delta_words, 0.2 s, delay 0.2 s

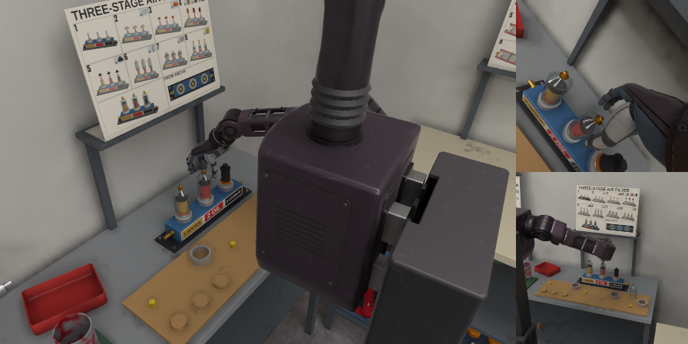R -148 686 966, 0 100 0, -93 0 38, 56, tips 12 5 105, 20 74 106, 6 73 105, -8 34 55, -18 33 50. Base. Camera 852, 1 58 82, 100 -2 0

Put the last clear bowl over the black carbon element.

R right 41 up 39 away 20 cw 8 close 1t500499500i500500500m500500500r500500500l501500500 B500500500
